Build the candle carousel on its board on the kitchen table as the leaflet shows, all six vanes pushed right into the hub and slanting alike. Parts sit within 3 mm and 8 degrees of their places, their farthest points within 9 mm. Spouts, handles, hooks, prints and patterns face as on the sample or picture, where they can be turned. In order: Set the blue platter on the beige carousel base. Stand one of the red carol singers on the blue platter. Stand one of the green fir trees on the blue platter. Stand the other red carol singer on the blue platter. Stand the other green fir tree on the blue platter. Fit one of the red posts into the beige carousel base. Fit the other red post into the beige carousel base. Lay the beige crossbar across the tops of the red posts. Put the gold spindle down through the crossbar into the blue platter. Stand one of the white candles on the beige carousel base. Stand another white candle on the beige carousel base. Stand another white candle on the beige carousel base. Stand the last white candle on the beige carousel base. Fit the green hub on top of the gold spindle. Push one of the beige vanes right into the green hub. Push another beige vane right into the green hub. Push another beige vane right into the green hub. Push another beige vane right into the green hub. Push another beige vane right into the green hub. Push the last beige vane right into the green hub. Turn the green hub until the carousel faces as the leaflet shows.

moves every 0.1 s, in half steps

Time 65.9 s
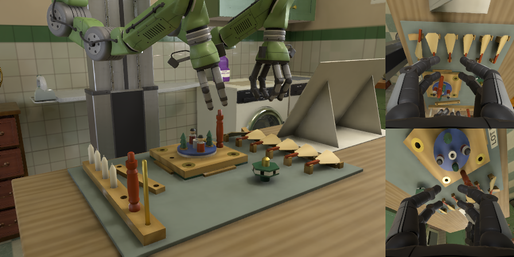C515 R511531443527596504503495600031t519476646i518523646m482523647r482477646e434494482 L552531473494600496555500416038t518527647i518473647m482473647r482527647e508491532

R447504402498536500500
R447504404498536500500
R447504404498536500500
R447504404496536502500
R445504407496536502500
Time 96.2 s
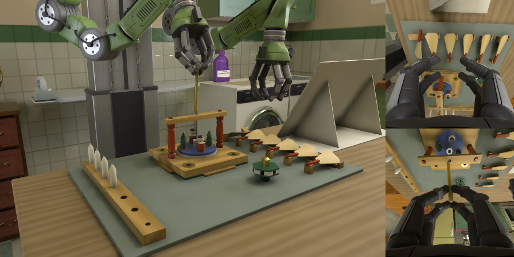C515 R502509446521591463585501552000t518493645i518509646m482504645r482495646e427494491 L552531473494600496555500416038t518527647i518473647m482473647r482527647e508491532

hold
R496504500504498496500
R494508501505494491500
R494508501503496494500
R496506502
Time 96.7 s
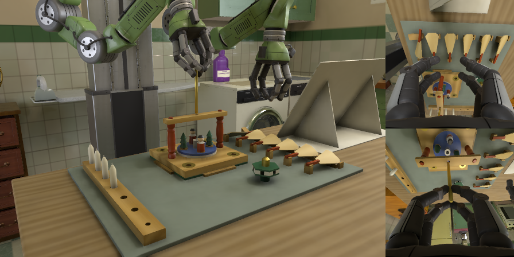C515 R501511446526591466584496554000t518493645i518509646m482504645r482495646e425496491 L552531473494600496555500416038t518527647i518473647m482473647r482527647e508491532

R498510502
R500516502
R498528500
R498544502
R498556500500500498500
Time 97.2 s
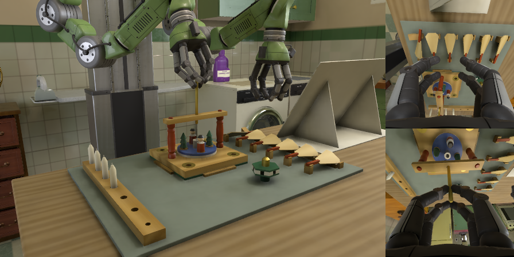C515 R501519446525591466584497554000t518493645i518509646m482504645r482495646e423499492 L552531473494600496555500416038t518527647i518473647m482473647r482527647e508491532

R496560500
R496550500
R496536502
R496526502
R496522502
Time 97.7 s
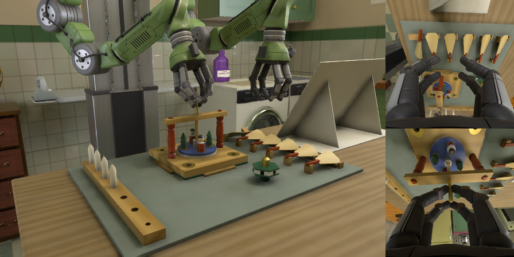C515 R501531446526590466584496554000t518493645i518509646m482504645r482495646e419505494 L552531473494600496555500416038t518527647i518473647m482473647r482527647e508491532

R498522500
R498522500
R496516500
hold
R498504500
R498500502
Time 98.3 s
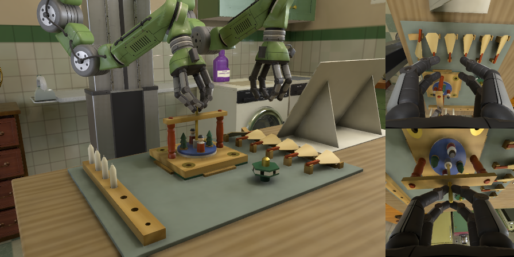C515 R501533446526590466584496554000t518493645i518509646m482504645r482495646e418506494 L552531473494600496555500416038t518527647i518473647m482473647r482527647e508491532

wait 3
Rt500516491i500473485m500475485r500525485
R498498500t500501500i500499500m500499500r500501500
Rt500499500i500501500m500501500r500499500
Rt500499500i500501500m500501500r500499500
Rt500498499i500501499m500501499r500499499
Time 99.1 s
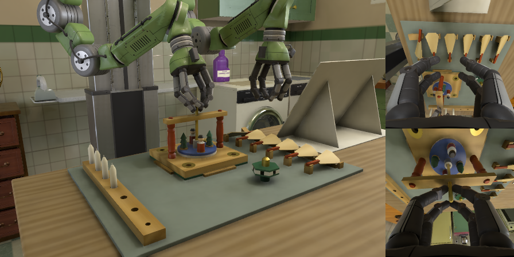C515 R501533446526591466584496554005t518491646i518512647m482507646r482493647e419506494 L552531473494600496555500416038t518527647i518473647m482473647r482527647e508491532

Rt500498499i500501499m500502499r500498499
R498498502t500491500i500508500m500510500r500490500
R498494502t500485501i500514500m500516500r500484500
R498484502t500489501i500511501m500514501
R498472500i500506500r500491500
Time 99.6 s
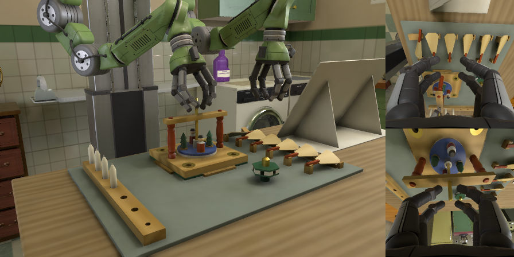C515 R501532446526590466584496554030t518477646i518523646m482520646r482480646e419505494 L552531473494600496555500416038t518527647i518473647m482473647r482527647e508491532

R493456491t500499500m500504500
R488446475502500502500m500502500
R475474448504498504500t500499500
R465512423507498505500
R460532413507498507500
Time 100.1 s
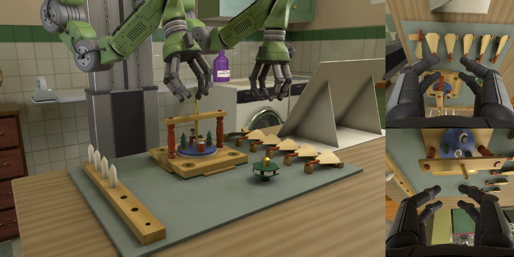C515 R496525435524592470583496555033t518476646i518524646m482524646r482476646e422502490 L552531473494600496555500416038t518527647i518473647m482473647r482527647e508491532

R458538413507498507500
R452538418505498506500
R445538425505500506500
R439538429505500506500
R434538434507498507500
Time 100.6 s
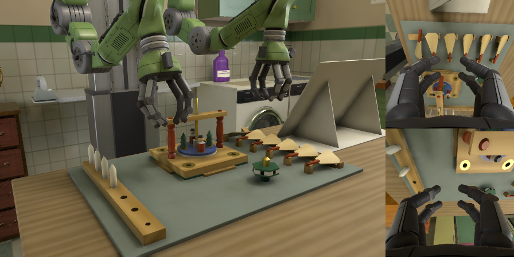C515 R483536413519595476583498556033t518475646i518524646m482524646r482476646e423503482 L552531473494600496555500416038t518527647i518473647m482473647r482527647e508491532

R428538438507498507500
R423538445505498506500
R421538449505498506500
R425540453505500508500
R445548465503500506500
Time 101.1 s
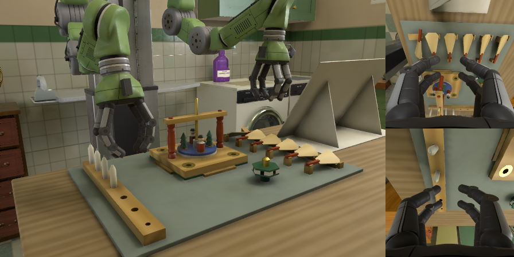C515 R463547397514598483582499558033t518475646i518524646m482524646r482476646e420503476 L552531473494600496555500416038t518527647i518473647m482473647r482527647e508491532

R466556481502500504500
R483548493500500502500
R496530498
R500514502
hold
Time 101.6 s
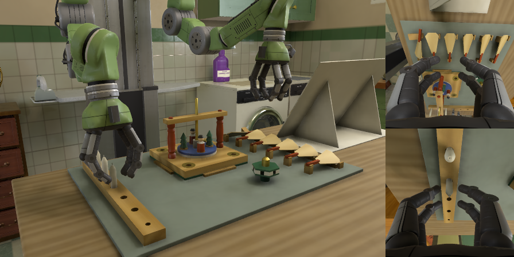C515 R458558394512598484582500558033t518475646i518524646m482524646r482476646e419505475 L552531473494600496555500416038t518527647i518473647m482473647r482527647e508491532

hold
R498498502
Rt500502500i500498500m500498500r500502500
Rt500508500i500492500m500492500r500508500
R498496502t500511500i500488500m500489500r500511500
Rt500511500i500488500m500489500r500511500
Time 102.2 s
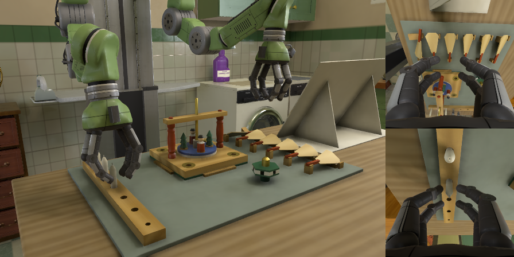C515 R458558395512598483582500558020t518482646i518518647m482518647r482482646e419505475 L552531473494600496555500416038t518527647i518473647m482473647r482527647e508491532

Rt500508497i500488496m500488496r500512496
Rt500501500i500499500m500499500r500501500
Rt500503499i500494498m500496499r500504499
Rt500517493i500477489m500480491r500519491
Rt500529484i500461475m500464476r500536476
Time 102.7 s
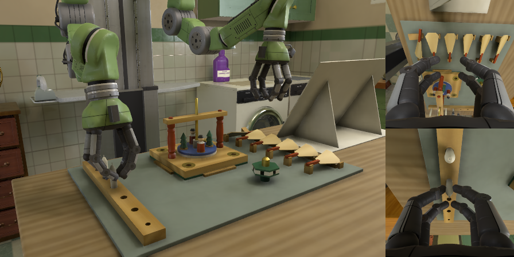C515 R458558395512598483582500558008t518488646i518512646m482506644r482494644e419505475 L552531473494600496555500416038t518527647i518473647m482473647r482527647e508491532

Rt500532480i500457469m500464472r500536473
Rt501529483i500460473m500468477r500532477
Rt501525485i500463477m500471481r500529481
R498496502t500524487i500465479m500473483r500527483
R498486502t500523487i500467480m500475484r500525484
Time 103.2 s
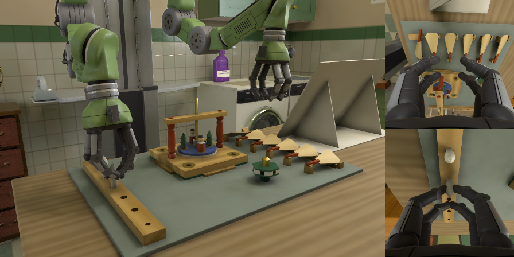C515 R458558395512598483582500558007t519489646i518512646m482505643r482495643e419505475 L552531473494600496555500416038t518527647i518473647m482473647r482527647e508491532

R500472502t500522488i500467481m500475485r500524485
R509452507t500521489i500468482m500476486r500524486
R524440516i500469482r500523486
R551456535i500469483m500477486r500523487
R575482553
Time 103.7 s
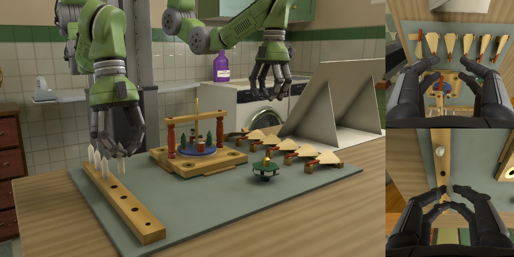C515 R464547398512598483582500558007t518489646i518512646m482505644r482495643e421503475 L552531473494600496555500416038t518527647i518473647m482473647r482527647e508491532

R586496560
R588498562t500520490i500470484m500478487r500522487
R588496560
R586498560t500519490i500471484m500479488r500521488
R586498558
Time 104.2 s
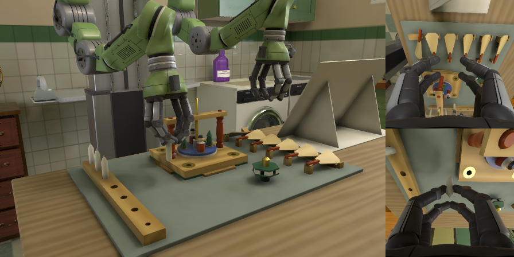C515 R488546415512598483582500558007t518489646i518512646m482505644r482495643e428503479 L552531473494600496555500416038t518527647i518473647m482473647r482527647e508491532

R586498558500500498500t500519491i500472485r500520489
R586496560
R586496560
R586498560m500480489
R584498559502500498500t500518491i500473486m500481489r500519489
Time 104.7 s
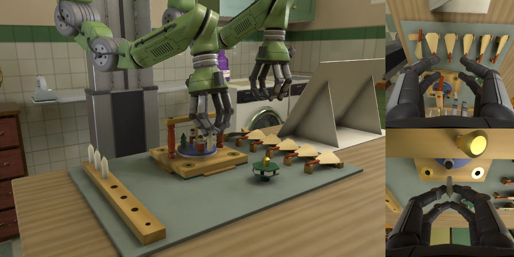C515 R512546431512598483582501557007t518489646i518512646m482505644r482495644e440501480 L552531473494600496555500416038t518527647i518473647m482473647r482527647e508491532

R575502553i500474487m500482490r500518490
R562508545t500517491i500475487
R537516527t500517492r500517491
R511520511
R498514502
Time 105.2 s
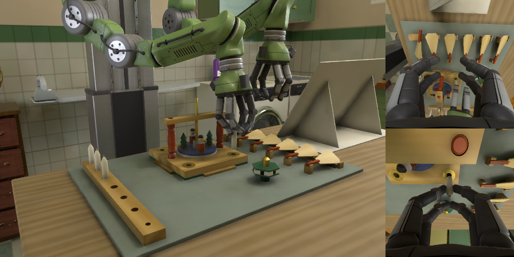C515 R526549441512598483582500557007t518489646i518512646m482505644r482495644e448499481 L552531473494600496555500416038t518527647i518473647m482473647r482527647e508491532

hold
hold
Ri500475488m500483491
R498500500i500476488
R498508500500502502500t500516492
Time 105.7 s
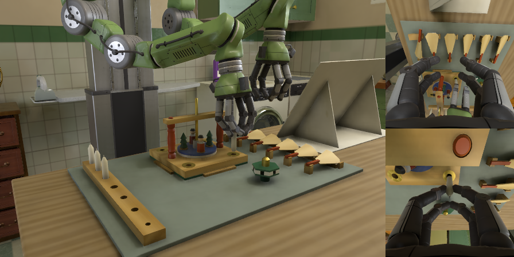C515 R526550441512598483582499557007t518489646i518512646m482505644r482495644e448499481 L552531473494600496555500416038t518527647i518473647m482473647r482527647e508491532

R496514498r500516491
R496516498500500502500
R498514500
R498516500
R496520500
